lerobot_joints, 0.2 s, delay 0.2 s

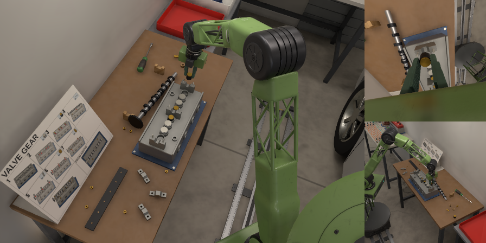R joints 3 29 99 0 53 45, 825 -42 179, 0 0 -100, -74 -67 0, 24. Torso joints 548. Base. Camera -2 523 1205, 48 -33 -81, -44 -89 11
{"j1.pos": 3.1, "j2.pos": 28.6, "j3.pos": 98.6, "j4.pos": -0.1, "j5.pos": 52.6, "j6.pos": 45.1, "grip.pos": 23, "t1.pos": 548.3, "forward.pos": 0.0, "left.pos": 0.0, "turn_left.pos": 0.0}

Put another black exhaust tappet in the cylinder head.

{"j1.pos": 1.5, "j2.pos": 28.9, "j3.pos": 103.9, "j4.pos": 0.1, "j5.pos": 47.3, "j6.pos": 46.6, "grip.pos": 13, "t1.pos": 548.3, "forward.pos": 0.0, "left.pos": 0.0, "turn_left.pos": 0.0}
